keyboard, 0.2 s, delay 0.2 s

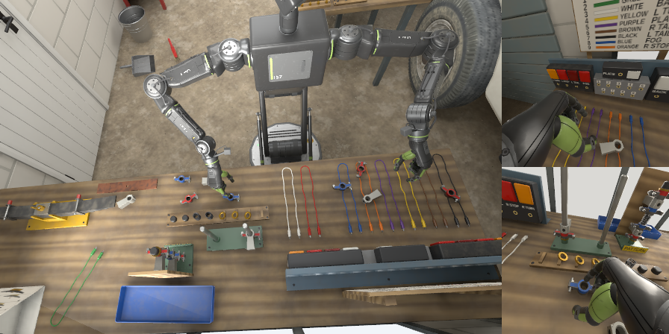R -211 1106 399, 43 90 -10, -23 0 -97, 32, tips 15 14 124, 15 79 125, 6 44 74, -10 40 66, -22 39 60. L 454 952 371, -37 89 -28, -61 0 79, 24, tips 15 -20 124, 15 -74 125, 7 -43 74, -10 -41 65, -21 -40 59. Base. Camera 1167, -10 91 41, 99 11 0

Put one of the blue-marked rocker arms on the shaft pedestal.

R> a1 s1
